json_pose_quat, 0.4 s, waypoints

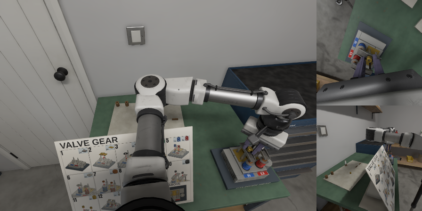R 489 -382 156, 0 0 -100, 77 64 0, 22. Base. Camera 251 -11 654, 71 -10 -70, -13 -99 0
{"arm": {"position": [0.489, -0.382, 0.156], "rotation": [0.002, 0.422, 0.906, 0.000], "gripper": 0.022}, "base": [0.000, 0.000, 0.000]}

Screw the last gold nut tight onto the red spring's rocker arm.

{"arm": {"position": [0.490, -0.378, 0.203], "rotation": [0.002, 0.412, 0.911, -0.001]}}
